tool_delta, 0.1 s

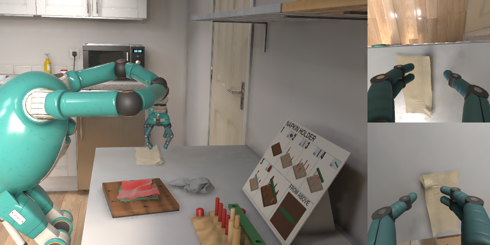R -96 484 1700, -2 100 0, -100 -2 -5, 46, tips 0 -32 145, 12 31 147, -12 31 147. L -114 485 1891, -4 100 0, 100 4 6, 59, tips 0 39 146, 12 -37 147, -12 -37 147. Base. Camera 559, 1 22 98, 100 -3 0

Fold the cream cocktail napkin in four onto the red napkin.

R495511489503500517501t500499500i500500500m500500500 L495506488496501517501t500500500i500501500m500501500
